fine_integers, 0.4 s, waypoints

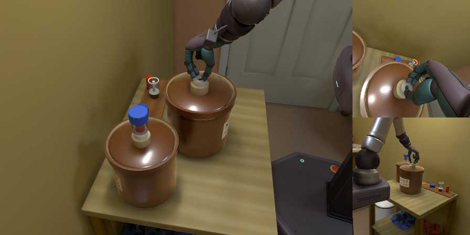R 528 252 250, -3 -3 -100, 94 -34 -2, 15, tips 15 32 124, 24 62 125, 6 63 125, -10 40 66, -21 39 59. Base. Camera 370 867 670, 25 -69 -68, -94 -34 0
52790,25243,25034,25635,18009,-669,1544,1517,3203,12424,2354,6199,12547,612,6295,12498,-1028,4032,6566,-2111,3920,5925,0,0,0

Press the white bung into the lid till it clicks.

52672,25095,24828,25874,18188,-331,684,1568,3746,12281,2367,5734,12525,612,5878,12405,-1018,4032,6424,-2093,3922,5828,-2,1,0
